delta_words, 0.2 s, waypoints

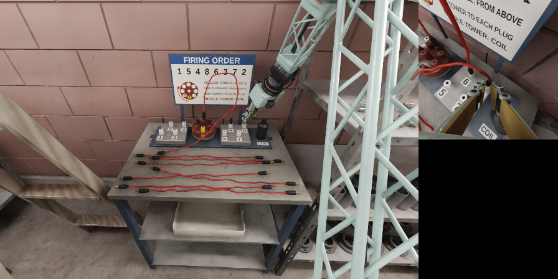R 212 496 865, -24 87 44, 88 0 47, 15. Base. Head -12 37. Camera 612, 0 60 80, 100 0 0

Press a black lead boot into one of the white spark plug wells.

R down 8 tipaway 0 close 15 B500500500 E500500
